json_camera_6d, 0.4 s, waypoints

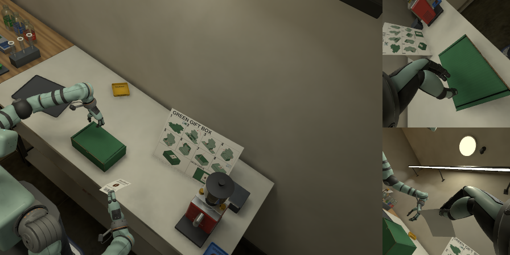R -333 275 1268, -36 -52 77, 7 -84 -54, 0, tips 11 35 104, 15 42 105, 4 45 105. L -494 -22 1573, -40 50 77, -84 -53 -10, 31, tips 13 -18 105, 18 -61 105, 4 -61 106. Base. Camera 2316, 19 -61 -77
{"right": {"position": [-0.333, 0.275, 1.268], "rotation": [-0.929, 0.142, -0.343, 0.069, -0.841, -0.536], "gripper": 0.000, "thumb": [0.011, 0.035, 0.104], "index": [0.015, 0.042, 0.105], "middle": [0.004, 0.045, 0.105]}, "left": {"position": [-0.494, -0.022, 1.573], "rotation": [-0.351, 0.689, -0.635, -0.845, -0.525, -0.103], "gripper": 0.031, "thumb": [0.013, -0.018, 0.105], "index": [0.018, -0.061, 0.105], "middle": [0.004, -0.061, 0.106]}, "base": [0.000, 0.000, 0.000]}

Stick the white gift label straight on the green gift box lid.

{"right": {"position": [-0.331, 0.276, 1.268], "rotation": [-0.928, 0.141, -0.345, 0.072, -0.840, -0.537], "gripper": 0.000, "thumb": [0.014, 0.050, 0.098], "index": [0.016, 0.031, 0.100], "middle": [0.004, 0.041, 0.102]}, "left": {"position": [-0.493, -0.022, 1.573], "rotation": [-0.351, 0.689, -0.634, -0.844, -0.526, -0.104], "gripper": 0.031, "thumb": [0.013, -0.017, 0.105], "index": [0.018, -0.061, 0.106], "middle": [0.004, -0.061, 0.106]}, "base": [-0.003, 0.024, -0.002]}
